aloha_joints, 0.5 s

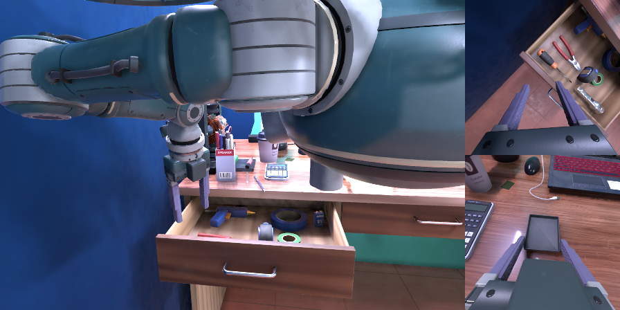R joints 4 48 -10 107 9 -76 64, 392 -427 159, 53 -47 -71, -67 -74 -1, 74. L joints 87 42 -103 115 69 -66 -96, 354 108 185, 25 -14 -96, 7 -98 17, 56. Torso joints 469. Camera -183 372 451, 80 -55 -25, -58 -82 -3
[1.519, 0.736, -1.792, 2.016, 1.199, -1.155, -1.678, 0.70, 0.062, 0.844, -0.175, 1.866, 0.156, -1.318, 1.123, 0.93, 0.469]

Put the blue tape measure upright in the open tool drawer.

[1.543, 0.782, -1.774, 1.995, 1.291, -1.193, -1.697, 0.70, 0.107, 0.801, -0.202, 1.768, 0.108, -1.298, 1.136, 0.86, 0.469]
